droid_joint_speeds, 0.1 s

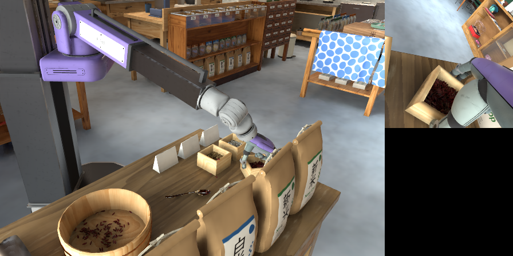R joints 41 77 277 33 -55 -63, 714 -456 726, 0 0 -100, 99 13 0, 82, tips 15 0 122, 24 99 120, 6 96 123, -8 28 65, -17 30 57. Torso joints 603. Camera 441 -1275 1300, 5 88 -47, 100 -4 3

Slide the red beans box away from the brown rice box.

[-0.08, 0.01, 0.002, -0.26, 0.15, 0.44, 0.28, 0.000, 0.000, 0.000, 0.000, 0.000, 0.000, 0.000, 0.000, 0.000, 0.000, 0.000, 0.000, 0.000, 0.000, 0.000, 0.000]
